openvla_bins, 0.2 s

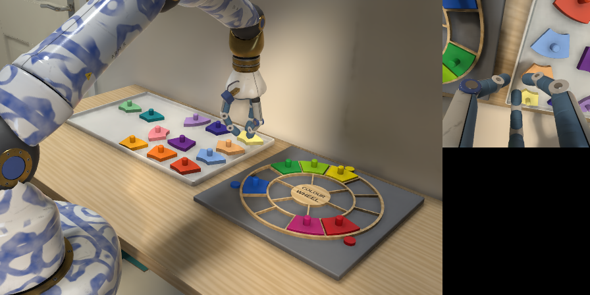R 55 -42 1129, 1 87 49, -54 -41 74, 21, tips 0 -19 146, 16 9 147, -16 10 147. Base. Camera 543, 3 -90 -44

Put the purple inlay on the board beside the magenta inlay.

85 119 145 125 127 130 38 128 128 128 128 128 128 128 128 128 128 128 128
